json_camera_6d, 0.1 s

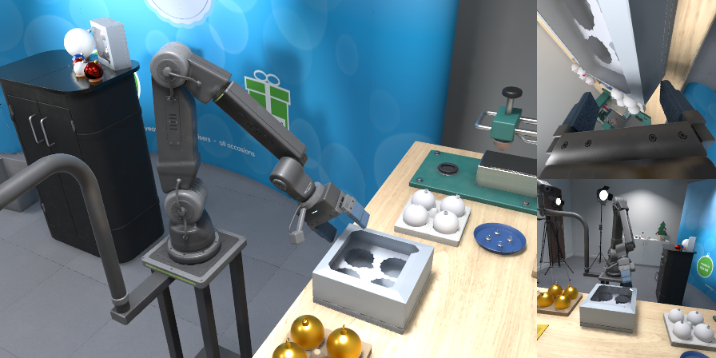R 172 105 1147, 74 62 28, -58 37 72, 94. Camera 790, -6 -86 -51
{"arm": {"position": [0.172, 0.105, 1.147], "rotation": [-0.342, 0.692, -0.636, -0.584, 0.374, 0.721], "gripper": 0.094}}

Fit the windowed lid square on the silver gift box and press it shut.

{"arm": {"position": [0.178, 0.084, 1.134], "rotation": [-0.323, 0.746, -0.583, -0.659, 0.264, 0.704], "gripper": 0.094}}
